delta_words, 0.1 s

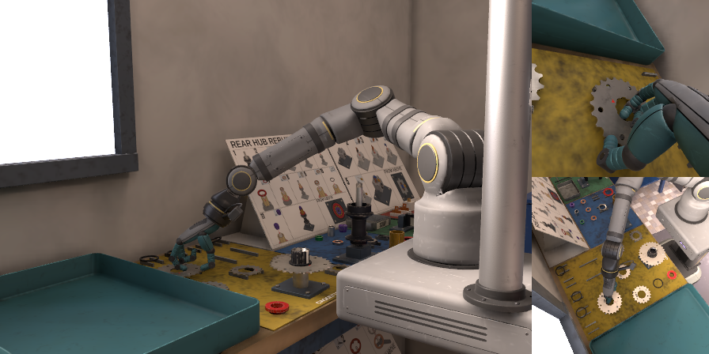R -156 339 1064, 2 99 -12, -100 2 0, 17, tips 15 18 91, 14 57 91, 5 37 57. Camera 1147, 0 13 99, 100 1 0

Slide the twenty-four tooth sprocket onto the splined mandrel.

R up 6 close 4t499503498i500498500m500500500
